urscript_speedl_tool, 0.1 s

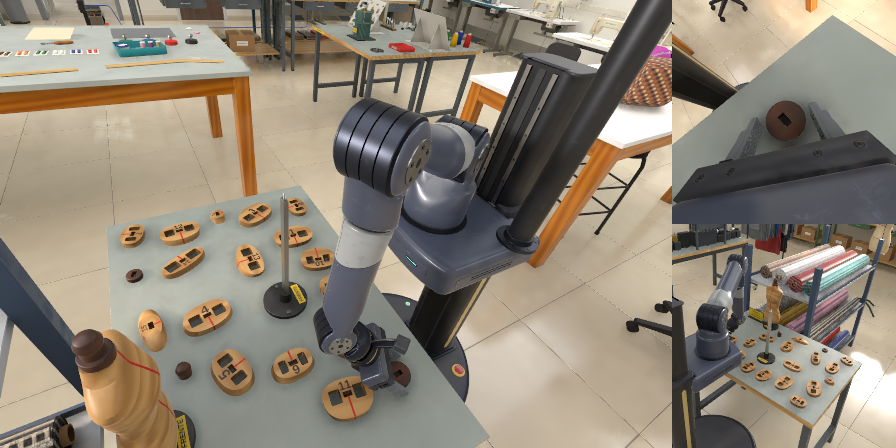R 193 687 338, 66 75 4, 6 0 -100, 70. Base. Camera 1448, 6 65 76, 100 -9 0

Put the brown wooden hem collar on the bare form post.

speedl(in_tool([-0.002, 0.000, 0.003, 0.00, 0.00, 0.00]), a=5)
rq_move(185)
set_base([0.000, 0.000, 0.00])
